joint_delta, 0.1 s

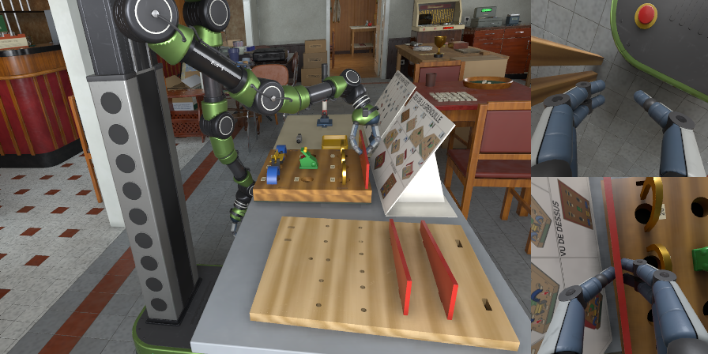R joints -44 46 48 138 82 37, 600 125 849, -7 -43 -90, -100 4 6, 3, tips 0 -11 145, 12 9 146, -12 9 146. L joints 60 -8 38 -15 -60 -34, 126 281 381, 22 -11 -97, -93 -34 -17, 40, tips 0 29 146, 12 -28 147, -12 -28 147. Torso joints 560. Base. Camera 499 -1061 1284, -18 90 -40, 98 17 -7

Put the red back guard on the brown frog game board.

R500499504500502498502t500498500i500502500m500502500 L500500500500500500501t500500500i500500500m500500500 B500500500
